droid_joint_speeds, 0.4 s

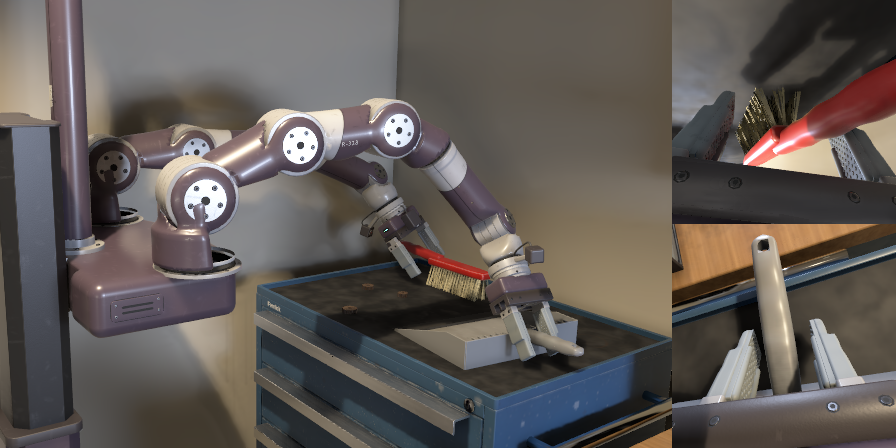R joints 13 62 9 65 129 -53 119, 543 -443 989, -10 -61 -78, -99 13 2, 48. L joints -5 82 -2 33 39 48 -97, 719 23 1006, 34 -51 -79, 94 24 25, 88. Torso joints 822. Camera -419 -1194 1435, 58 79 -21, 81 -59 2

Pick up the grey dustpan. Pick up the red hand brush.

[0.00, 0.00, 0.00, 0.00, 0.00, 0.00, 0.00, 1.00, 0.00, -0.02, 0.02, 0.02, 0.01, -0.03, -0.02, 0.91, 0.000]
